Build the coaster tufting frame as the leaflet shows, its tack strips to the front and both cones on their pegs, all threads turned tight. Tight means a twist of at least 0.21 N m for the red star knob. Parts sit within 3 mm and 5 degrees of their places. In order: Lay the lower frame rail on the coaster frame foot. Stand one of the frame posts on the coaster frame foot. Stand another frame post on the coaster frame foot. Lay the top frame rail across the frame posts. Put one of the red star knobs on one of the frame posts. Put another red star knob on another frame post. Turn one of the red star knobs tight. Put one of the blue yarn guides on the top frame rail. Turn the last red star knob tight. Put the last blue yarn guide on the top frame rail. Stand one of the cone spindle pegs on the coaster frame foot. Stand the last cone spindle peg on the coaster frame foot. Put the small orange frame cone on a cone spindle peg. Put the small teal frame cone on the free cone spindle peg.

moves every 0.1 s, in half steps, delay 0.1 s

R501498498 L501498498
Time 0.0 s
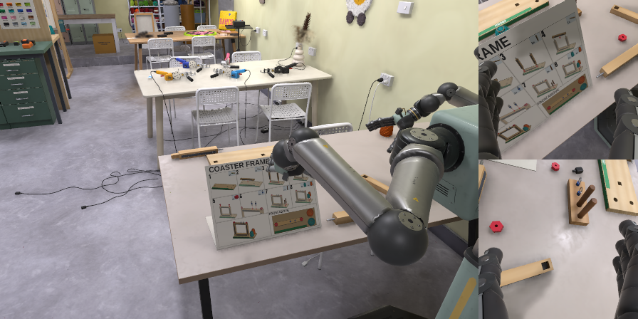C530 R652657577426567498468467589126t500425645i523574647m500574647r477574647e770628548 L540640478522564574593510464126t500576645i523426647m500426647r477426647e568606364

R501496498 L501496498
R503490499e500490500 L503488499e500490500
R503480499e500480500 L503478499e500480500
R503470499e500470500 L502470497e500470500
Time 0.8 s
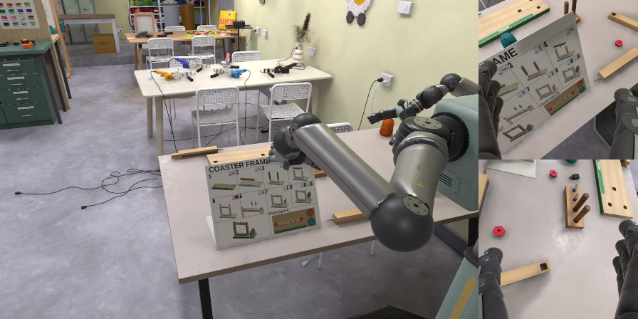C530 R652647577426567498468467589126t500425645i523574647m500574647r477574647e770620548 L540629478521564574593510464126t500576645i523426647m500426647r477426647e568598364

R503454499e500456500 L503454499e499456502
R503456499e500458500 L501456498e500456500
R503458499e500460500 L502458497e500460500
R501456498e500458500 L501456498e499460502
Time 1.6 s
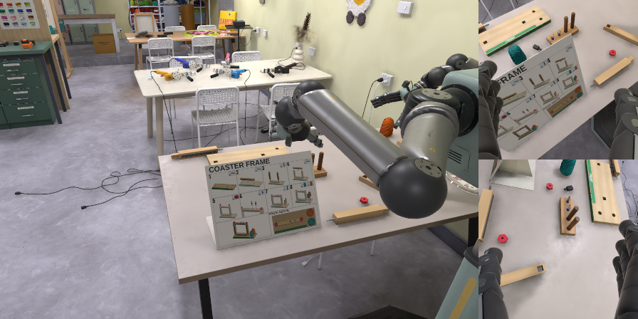C530 R652628577426567498468467589126t500425645i523574647m500574647r477574647e770601548 L540611478522564574593510464126t500576645i523426647m500426647r477426647e568579364

R504462498e500464500 L503460499e499464502
R503466499e500466500 L504464498e500464500
R501466498e498466499 L502466497e500466500
R501460498e498462499 L501462498e499462502
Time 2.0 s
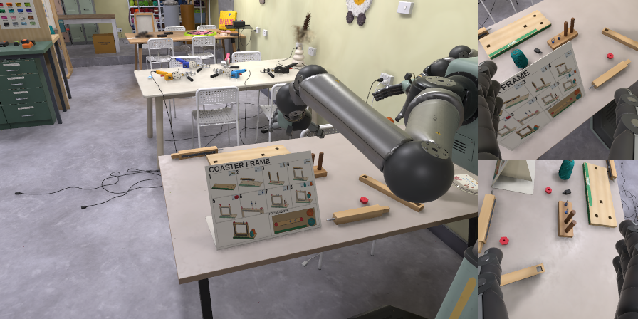C530 R652620577426567498468467589126t500425645i523574647m500574647r477574647e770593548 L540603478522564574593510464126t500576645i523426647m500426647r477426647e568571364

R501452498e500456500 L503454499e499456502
R503456499e500458500 L504456498e500456500
R503456499e500458500 L502454497e500456500
R502458497e500458500 L501456498e497458501
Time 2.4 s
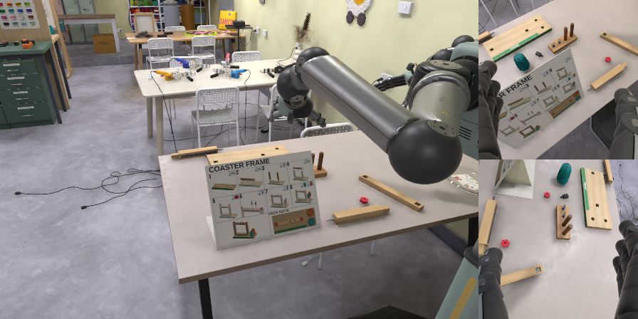C530 R652611577426567498468467589126t500425645i523574647m500574647r477574647e770584548 L540594478522564574593510464126t500576645i523426647m500426647r477426647e568562364

R502458497e500458500 L503458499e497460501
R503458499e500460500 L503458499e499460502
R503458499e500460500 L501458498e500460500
R501462498e500462500 L501462498e500462500
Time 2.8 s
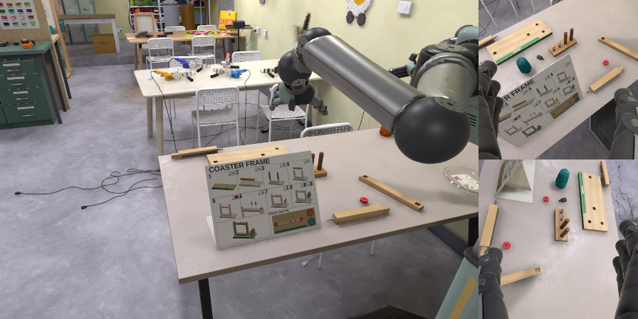C530 R652602577426567498468467589126t500425645i523574647m500574647r477574647e770575548 L540584478522564574593510464126t500576645i523426647m500426647r477426647e568553364

R501468498e498466499 L504468498e500464500
R503476499e499472497 L504476498e500468500
R504488498e501484498 L501488498
L501494498
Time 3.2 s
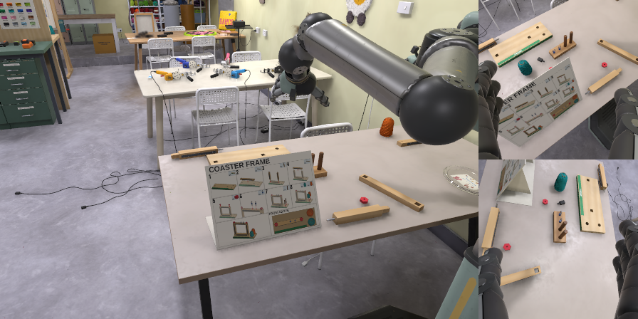C530 R652596577426567498468467589126t500425645i523574647m500574647r477574647e770568548 L540579478522564574593510464126t500576645i523426647m500426647r477426647e568545364

hold
R501496498
hold
hold
B499503499
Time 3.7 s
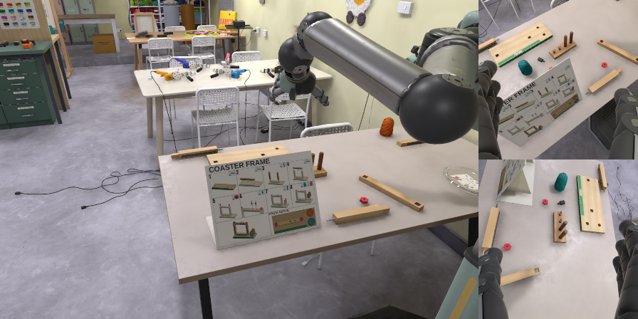C530 R652596577426567498468467589126t500425645i523574647m500574647r477574647e770567548 L540578478522564574593510464126t500576645i523426647m500426647r477426647e568545364

B498514497
B496528494
B494540491
B493548489
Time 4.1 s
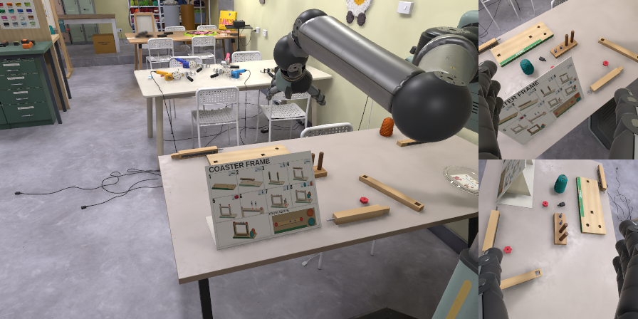C530 R649596574425566499469467589126t500425645i523574647m500574647r477574647e766567544 L535578477522564573592511463126t500576645i523426647m500426647r477426647e562545362

B493552488
B493552488
B493545490
B495536492
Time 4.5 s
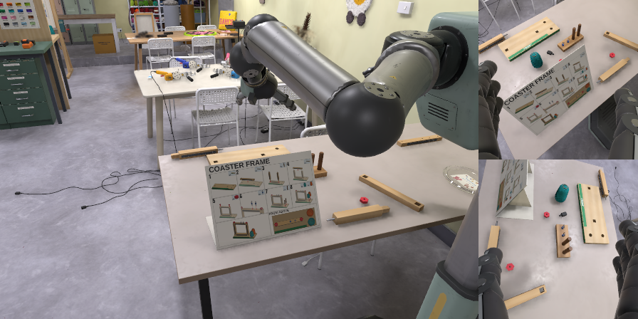C530 R630596563426567502472467590126t500425645i523574647m500574647r477574647e750567531 L513579469525564573591510460126t500576645i523426647m500426647r477426647e540545355

B497522495
hold
hold
hold
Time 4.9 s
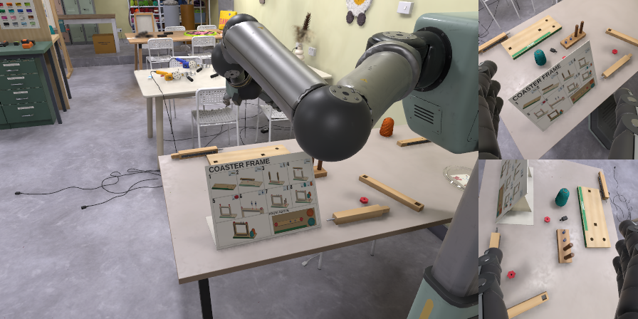C530 R625596560426567503473467590126t500425645i523574647m500574647r477574647e742567524 L507579468526564572590510458126t500576645i523426647m500426647r477426647e528545352

L504498497
hold
hold
hold
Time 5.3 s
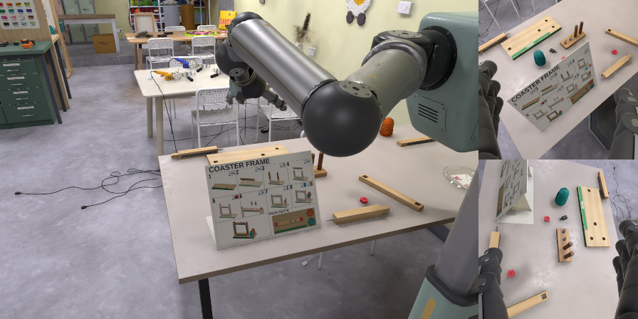C530 R627596560426567502473467590126t500425645i523574647m500574647r477574647e742567524 L508578468526564572590510459126t500576645i523426647m500426647r477426647e529545352

hold
hold
R509506500502498501500
R522536493511492497500t500503500i500496500m500496500r500496500
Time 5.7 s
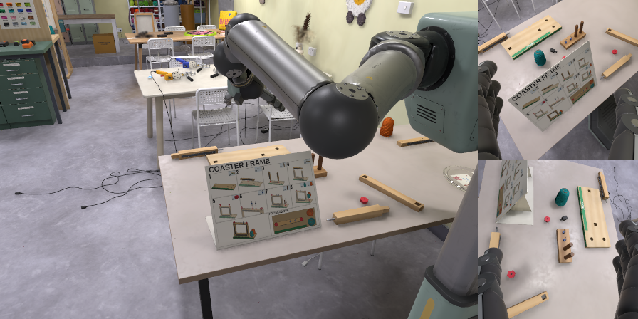C530 R626596560426567502473467590126t500425645i523574647m500574647r477574647e742567524 L507578468526564572590510459126t500576645i523426647m500426647r477426647e529545352

R536568487521486490500t500507500i500493500m500493500r500493500
R546590485530478486500t500510500i500490500m500490500r500490500
R552600486538470483500t500510500i500490500m500490500r500490500
R555602485541464481500t500509500i500490500m500490500r500490500
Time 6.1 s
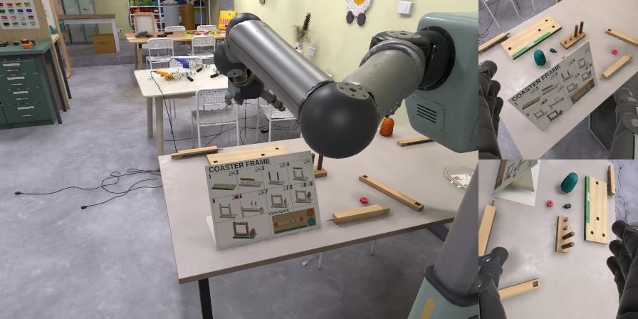C530 R634612558431572505458454579114t500433646i523565647m500565647r477565647e747569519 L508578468526564572590510459126t500576645i523426647m500426647r477426647e529545352

R555604485546460476500t500507499i500490499m500490499r500490499
R553606484548456473500t500506499i500489499m500489499r500489499
R551604483546452472500t500506500i500489500m500489500r500489500
R551604483546448467500t500507499i500489500m500489500r500489500
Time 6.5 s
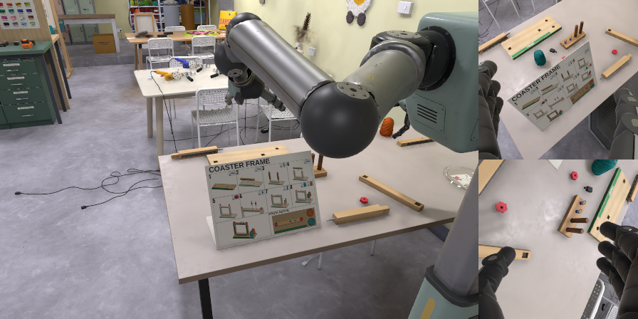C530 R646635555442581511429444543093t500441645i523552646m500552646r477552646e752571513 L508578468526564572590510459126t500576645i523426647m500426647r477426647e529545352

R553604484544446466500t500508499i500489500m500489500r500489500
R550602485540446466500t500509500i500495500m500495500r500495500e499514493
R550604485536446465500t500510500i500495500m500495500r500495500e493518496
R549606487533448463500t500510500e487524498
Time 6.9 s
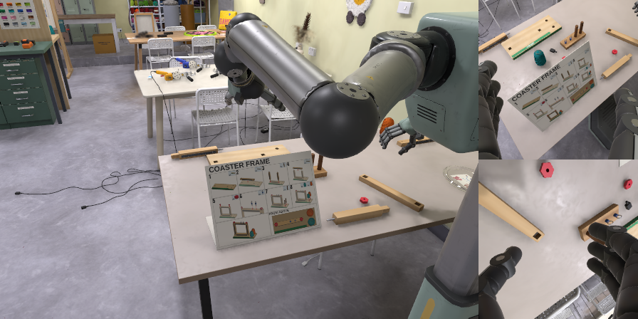C530 R657659553459589517409459493074t500449645i523541646m500541646r477541646e753574510 L508578468526564572590510459126t500576645i523426647m500426647r477426647e529545352

R548608486526450462500t500501500
R543604491520454465500t500509500i500493500m500493500r500493500
R538604492515460470500t500502500i500499500m500499500r500499500
R527590496510470476500t500501500
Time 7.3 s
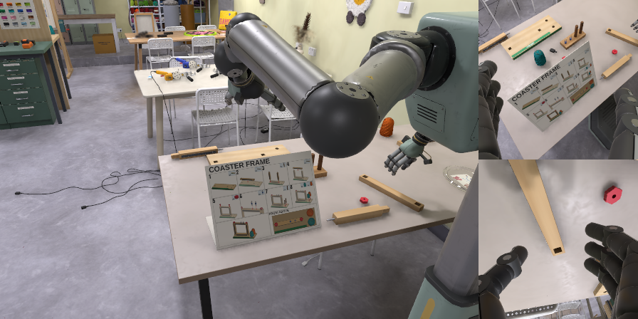C530 R667683551477595521412489454062t500457645i523537646m500537646r477537646e749581510 L508578468526564572590510459126t500576645i523426647m500426647r477426647e529545352

R516568499506480483500t500502500i500503500m500503500r500503500
R509538500505490491500t500502500
R503512499502496496500
hold
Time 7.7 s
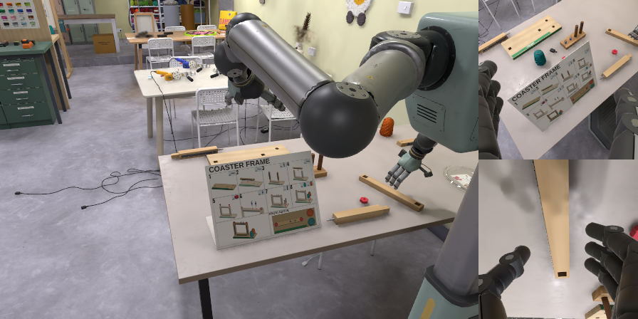C530 R671695551484596523418500443062t500459645i523539646m500539646r477539646e744587510 L508578468526564572590510459126t500576645i523426647m500426647r477426647e529545352

hold
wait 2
R501496498
hold
hold
